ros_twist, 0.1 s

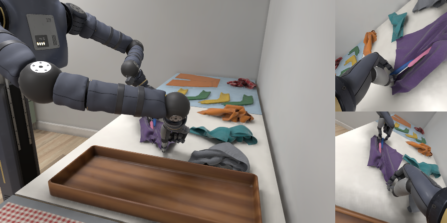R 588 -67 21, -24 4 -97, 5 100 3, 0, tips 14 41 123, 18 55 125, 6 45 63, -10 43 56, -22 42 51. L 470 183 22, 2 0 -100, -97 -22 -2, 2, tips 16 -34 125, 16 -57 126, 6 -45 62, -10 -42 56, -22 -42 51. Base. Camera 781 -744 401, -25 91 -34, 96 28 4

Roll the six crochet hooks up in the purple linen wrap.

right_twist: {linear: {x: 0.000, y: 0.000, z: 0.000}, angular: {x: 0.00, y: 0.00, z: 0.00}}
right_gripper: {position: 0.000}
right_thumb: {thumb_x: 0.000, thumb_y: 0.000, thumb_z: 0.000}
right_index: {index_x: 0.000, index_y: 0.000, index_z: 0.000}
right_middle: {middle_x: 0.000, middle_y: 0.000, middle_z: 0.000}
right_ring: {ring_x: 0.000, ring_y: 0.000, ring_z: 0.000}
right_little: {little_x: 0.000, little_y: 0.000, little_z: 0.000}
left_twist: {linear: {x: -0.010, y: 0.047, z: -0.001}, angular: {x: 0.00, y: 0.00, z: 0.00}}
left_gripper: {position: 0.000}
left_thumb: {thumb_x: 0.000, thumb_y: 0.000, thumb_z: 0.000}
left_index: {index_x: 0.000, index_y: 0.000, index_z: 0.000}
left_middle: {middle_x: 0.000, middle_y: 0.000, middle_z: 0.000}
left_ring: {ring_x: 0.000, ring_y: 0.000, ring_z: 0.000}
left_little: {little_x: 0.000, little_y: 0.000, little_z: 0.000}
cmd_vel: {linear: {x: 0.000, y: 0.000}, angular: {z: 0.00}}
